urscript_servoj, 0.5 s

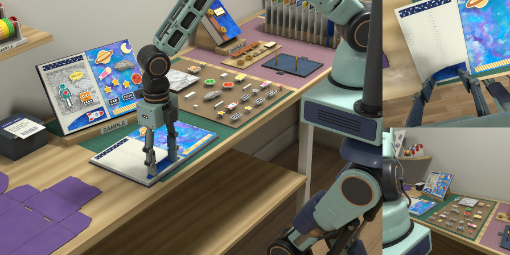R joints -46 47 11 93 -11 42 60, 345 434 34, -1 0 -100, 4 -100 0, 70. Torso joints 354. Base. Camera -633 1444 917, 57 -66 -49, -77 -63 -4
servoj([-0.8065, 0.8123, 0.1882, 1.6196, -0.1962, 0.7366, 1.0472])
rq_move(125)
set_torso([0.354])
set_base([0.000, 0.000, 0.0000])

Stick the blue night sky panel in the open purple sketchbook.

servoj([-0.7906, 0.7684, 0.1942, 1.6362, -0.1883, 0.7641, 1.0321])
rq_move(51)
set_base([0.000, 0.000, -0.0001])
